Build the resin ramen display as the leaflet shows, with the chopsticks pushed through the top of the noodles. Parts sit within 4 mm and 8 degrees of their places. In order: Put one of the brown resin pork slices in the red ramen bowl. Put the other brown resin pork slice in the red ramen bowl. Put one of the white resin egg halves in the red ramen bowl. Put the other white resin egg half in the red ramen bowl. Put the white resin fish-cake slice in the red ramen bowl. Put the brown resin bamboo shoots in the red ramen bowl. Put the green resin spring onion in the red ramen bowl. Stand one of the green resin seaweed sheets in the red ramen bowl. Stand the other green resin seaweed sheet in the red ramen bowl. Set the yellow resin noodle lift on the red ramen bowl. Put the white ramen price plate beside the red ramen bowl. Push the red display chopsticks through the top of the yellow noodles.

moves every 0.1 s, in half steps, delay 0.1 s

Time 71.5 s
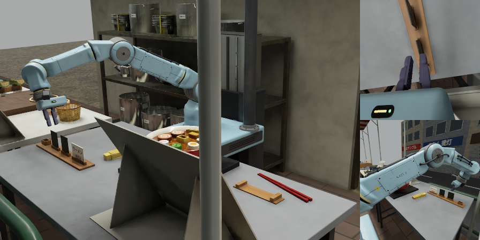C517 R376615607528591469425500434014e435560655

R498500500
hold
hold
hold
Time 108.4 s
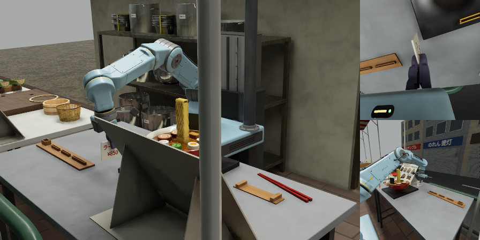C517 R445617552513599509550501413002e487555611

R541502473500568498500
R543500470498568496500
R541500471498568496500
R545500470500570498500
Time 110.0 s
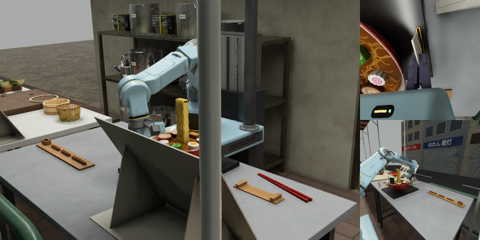C517 R470621534515598486429500430002e510556605

hold
hold
R500500498502502502500
R500502494506502506500
R502504492508500510500
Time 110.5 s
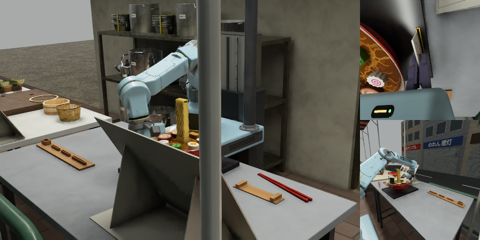C517 R471621533514598487428501430002e511558605

R502504492508500512500
R504504496508500510500
R504506496506500506500
R504506496
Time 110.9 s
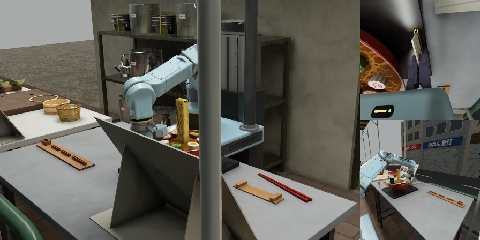C517 R471623532506600493428500430002e512562603

R504506498
R502506498
R500508500496500496500
R498508502492500492500
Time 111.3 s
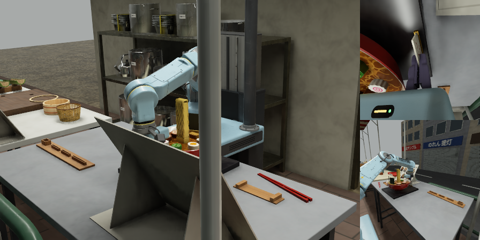C517 R471624531506600493428500430002e512562603

R498508502492500490500
R498508502494500492500
R498510502494500494500
R498510502494500494500
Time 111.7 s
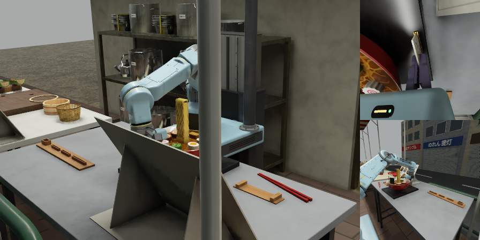C517 R471625532512598487428500430002e511560604

R498510502
hold
R500500500500500500500
R502502498502500502500
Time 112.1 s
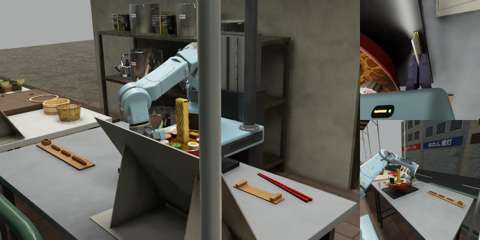C517 R471626532515598484428500430002e510559604

hold
hold
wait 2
R500506500
R498510502500500498500
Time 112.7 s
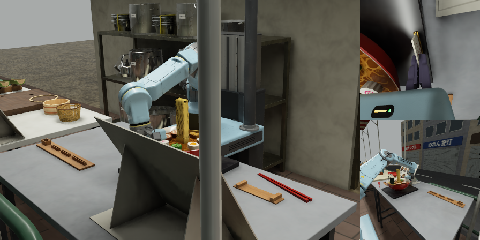C517 R471626532514598485428500430002e511559604

hold
R500510500500500500500
hold
hold
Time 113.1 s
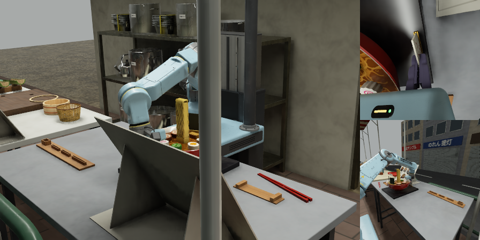C517 R471626532515598484428499430002e510559604

R500506500500500500510
R500502500500500498507
hold
R498496498498500500500
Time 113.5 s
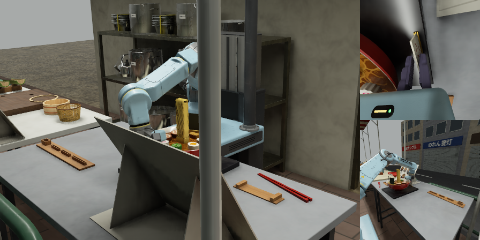C517 R471626532515598484428500430013e510559604

R498498498
R498498498
R498492500
R498482500
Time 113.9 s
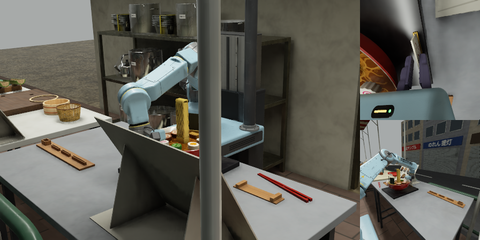C517 R471626532515597484428499430013e510558604

R500468500
R502458500
R508444500
R518430497500502500500
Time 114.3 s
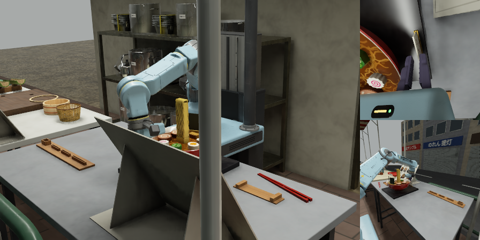C517 R471618532515597484428499430013e510555606

R540414495498504498500
R560404492496504498500
R580412489494506496500
R598430487494506496500
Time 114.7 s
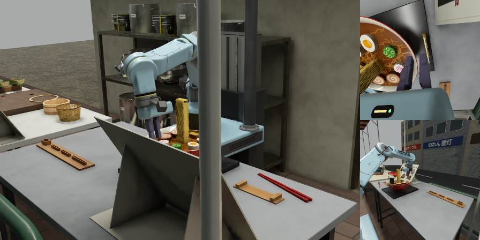C517 R481599531516597481426499432013e516547611

R616458484494508494500
R624482484492508494500
R626494484492508494500e581490517
R628496484492510494500
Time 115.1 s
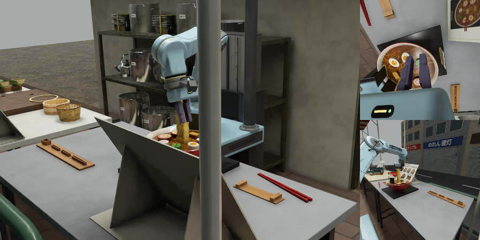C517 R506591527519595475422498437013e531542615

R623500482492510494500
R626500484492508494500
R624506484492508494500
R622516484492508494500
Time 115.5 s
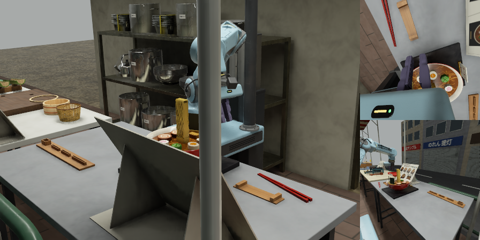C517 R534591524521592468418498443013e546543619

R622532484492508494500
R618544486492508494500
R610558486494506494500
R606566486494506494500e562546502
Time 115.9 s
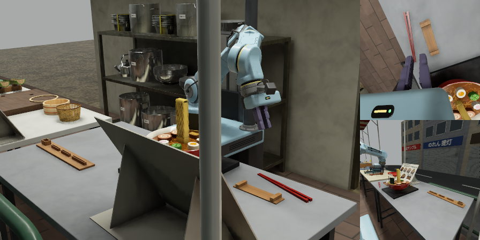C517 R560598520522590461414499448013e560550621

R596568487494506494500e558550500
R584560489494504494500
R562546492494504496500
R540528495
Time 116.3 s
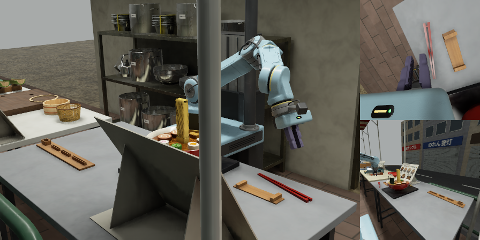C517 R580612517524587457412500452013e570559620

R520514497
hold
R500500500
hold
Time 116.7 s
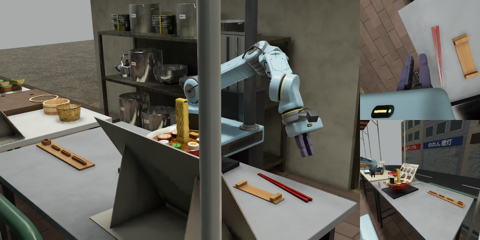C517 R584615517524586456412500453013e572561620

hold
hold
R498500502
hold
hold
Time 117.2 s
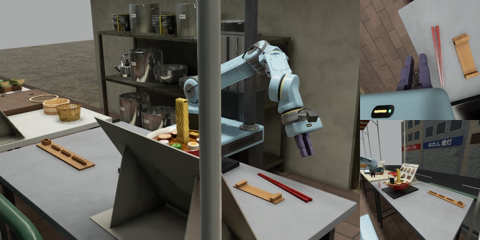C517 R584615517524586456412500452013e572561620

hold
R496502502500500500512
R492508502
R482516505502500500500
R470526509
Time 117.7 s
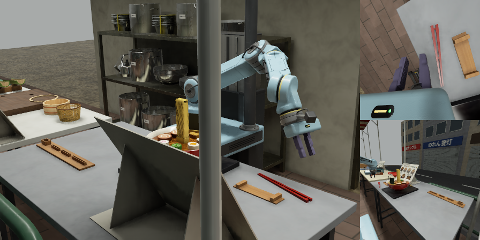C517 R582617518524587456412500452025e571560621

R460536513504500502500
R457544516504500504500
R453548516504500504500
R453546516506500502500
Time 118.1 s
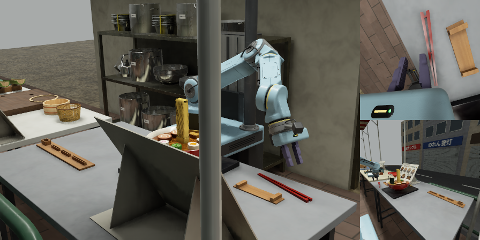C517 R572626521522588459412500452025e570559620

R454544514506500502500
R458544513504500502500
R472540507502500502500
R490530496502500502500
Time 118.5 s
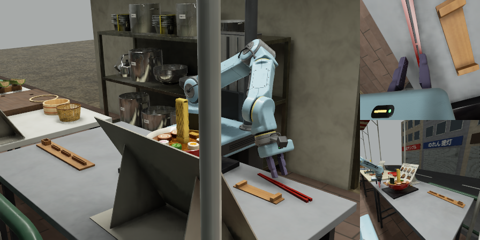C517 R564635523521590461412500452025e567560618

R500524492
R502518494
R502510496
hold
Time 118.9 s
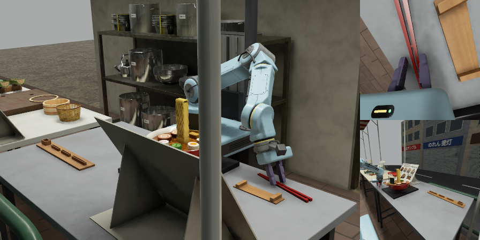C517 R564638522521590462412500452025e567563616

hold
R502504500500500500483
R502500502
R502500502498502500500
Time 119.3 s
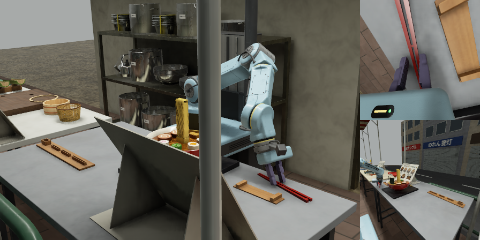C517 R564638523521590462412500452014e567562616

hold
hold
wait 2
R500498500
R500494500
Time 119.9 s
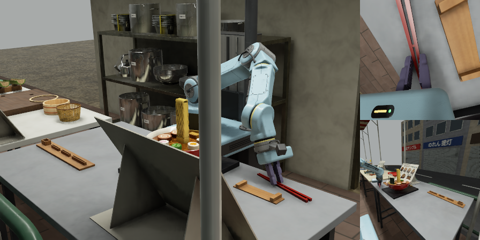C517 R564638523521590461412500453014e567562617

R500486500
R496470502500498500500
R486456504
R460440511500494500500e478462511
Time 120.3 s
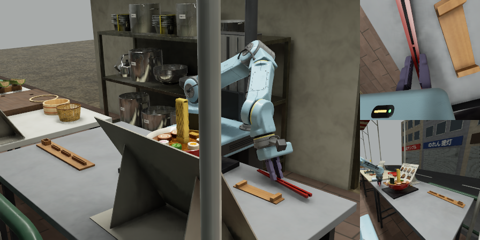C517 R563632523521590461412500452014e566558618

R439430518500490500500
R423418523500488500500
R417414525502486500500
R415414525502486500500
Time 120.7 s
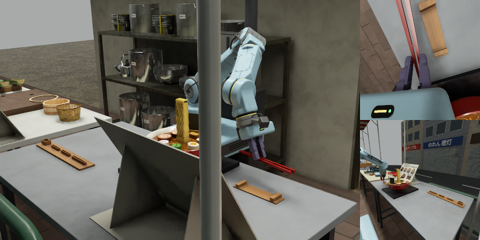C517 R547615528525590463417500444014e556545622

R417414525500486500500
R417412527500486500500
R415414527502486500500
R419420523502486500500
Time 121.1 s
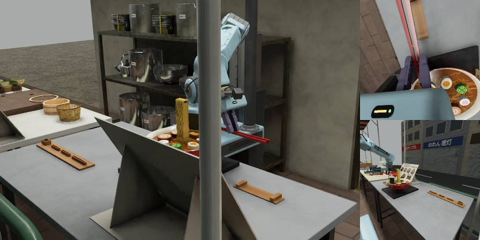C517 R529596534529590466424500435014e542534626

R431430520500488500500
R449444516500492500500
R466464509500496502500
R484486503500498502500
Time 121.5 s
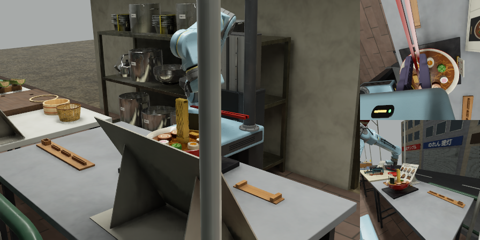C517 R517584537530590468428500431014e533529628

R494496502
R500500500
hold
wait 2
R498498502500500498500
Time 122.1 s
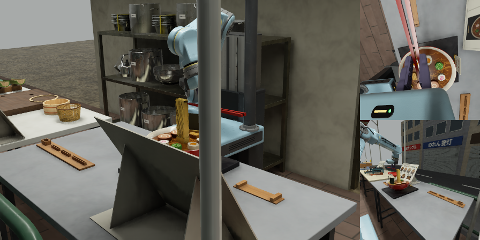C517 R517583538530590468428500430014e533529628

R496496504498500496500
R496494506498500494500
R496494506498500496500
R492496506
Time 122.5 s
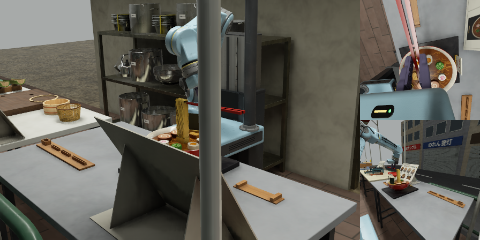C517 R516582539533588467428501430014e531528630

R492500508
R492502508
R494502506
R496502504e504500498
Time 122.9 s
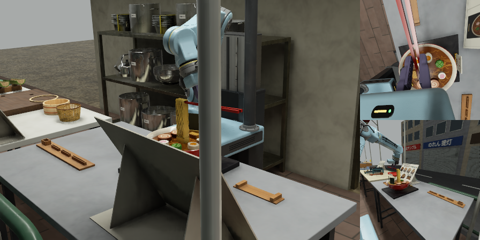C517 R514582540533588467428501430014e531527631

R496504504
R494504506
R492500506
R492498506
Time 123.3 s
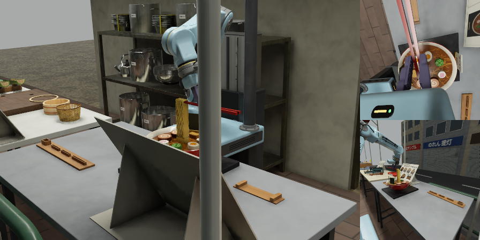C517 R513583542533588467428501430014e531526631

R492498508
R492500508
R492500508
R492500508
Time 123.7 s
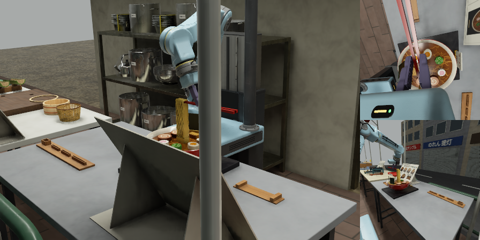C517 R511583543533588467428501430014e530525632

R492500508
R492500508
R492500508
R492500508
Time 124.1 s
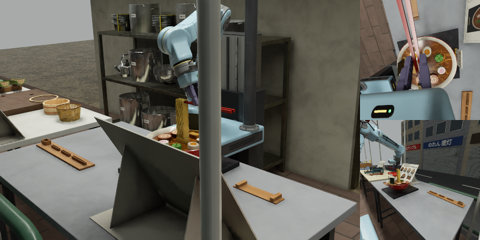C517 R510583545533588467428501430014e530524633

R492500506
R492500506
R492500508
R492500508
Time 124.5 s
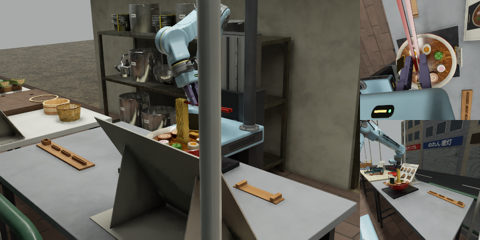C517 R508583547533588467428501430014e529523634

R492502508
R492502508
R492500508
R492500508
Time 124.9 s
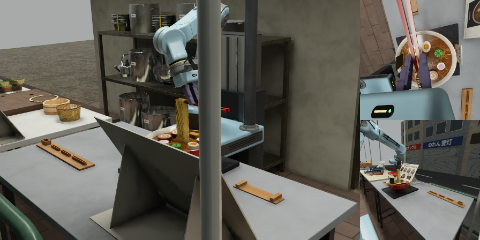C517 R506583549533588467428501430014e528523635

R490500508
R490500508
R492500508
R492500508
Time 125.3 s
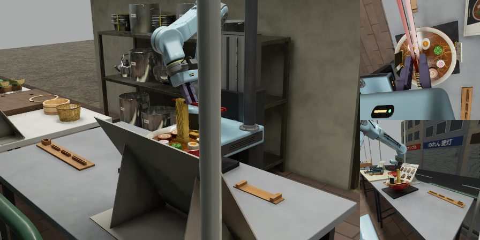C517 R504583550533588467428501430014e527522636

R492500506
R492500506
R494502506
R496502504
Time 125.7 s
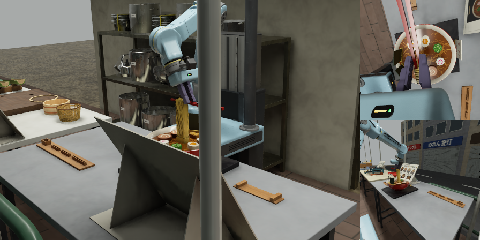C517 R503583552533588467428501430014e527521637

hold
hold
R500502500500500500540
R498502500500500500540
R498502500500500500540
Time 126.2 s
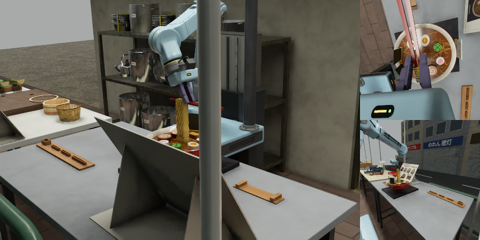C517 R503583552533588467428501430017e526521637

R500500498500500500540
R500498498500500500538
R498496498
R498490500
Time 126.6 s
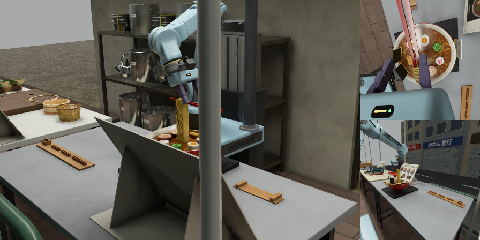C517 R502583552533588467428501430069e526521637

R500482500
R500472500
R504464504
R519454515
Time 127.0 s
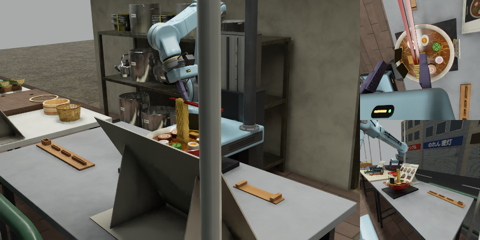C517 R502578552533588467428501430072e526520639

R535444531
R546440542
R552438546
R550442544
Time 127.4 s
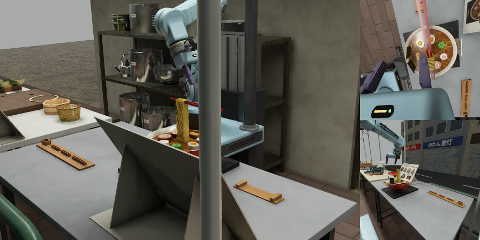C517 R510566559533588467428501430072e528513651

R541450539498500500500e510478556
R529464527e507484540
R521478517
R510488508
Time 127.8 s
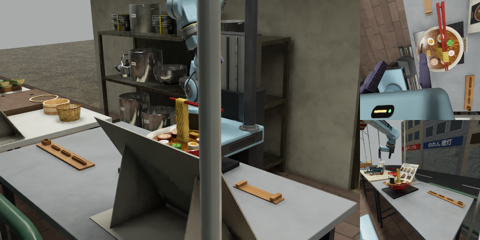C517 R518557567533588466428500430072e529509661

hold
hold
hold
hold
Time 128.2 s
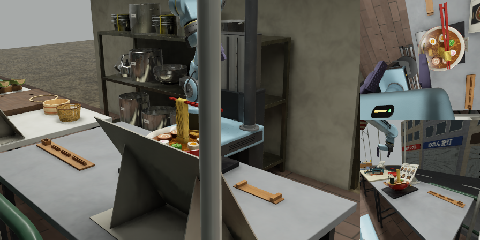C517 R519556567533588466428500430072e529509661

hold
hold
hold
hold
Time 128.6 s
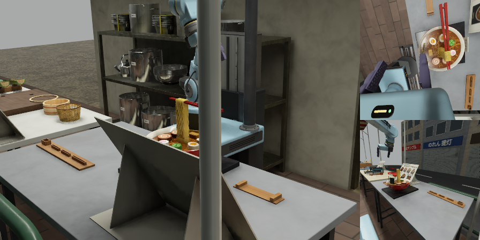C517 R519556567533588466428500430072e529509661

hold
hold
hold
hold
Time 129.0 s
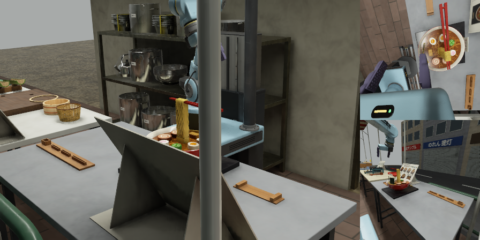C517 R519556567533588466428500430072e529509661

done
